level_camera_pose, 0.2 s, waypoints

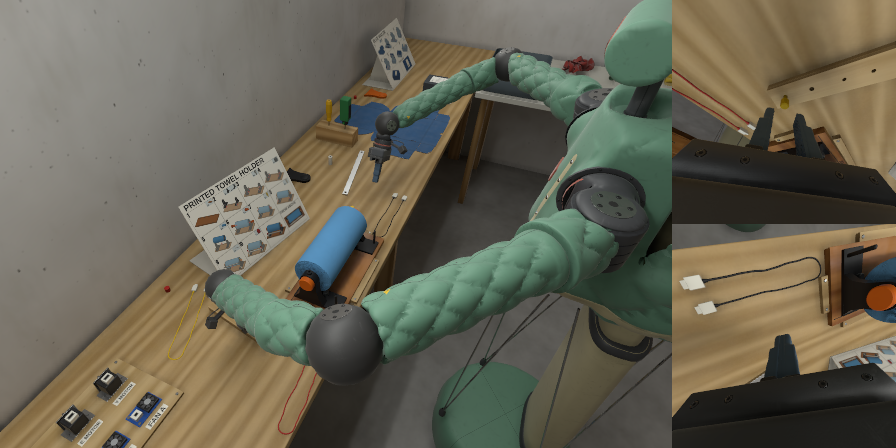R 145 974 1344, -18 91 -38, -38 -42 -82, 0. L -213 1019 713, 32 94 11, -33 0 95, 28. Base. Camera 1098, 0 67 75, 100 1 0
R536744586482591462462458418000 L447755428532594511467500595028 B500500500

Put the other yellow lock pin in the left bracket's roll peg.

R536744586482590461462457418000 L447759428532594511469500595028
